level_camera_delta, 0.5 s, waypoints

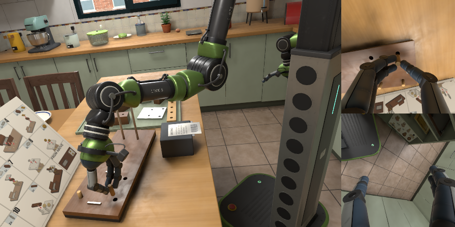R 492 530 1153, -25 91 34, -54 -42 73, 126, tips 0 -75 146, 12 74 147, -12 74 147. L -215 443 462, 0 100 0, -44 0 -90, 6, tips 0 12 146, 12 -11 147, -12 -9 146. Base. Camera 1386, -5 47 88, 99 11 0

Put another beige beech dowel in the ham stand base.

R500500500i500500500m500500500 L500504500498499504498t500499499i500501500m500500500 B500500500
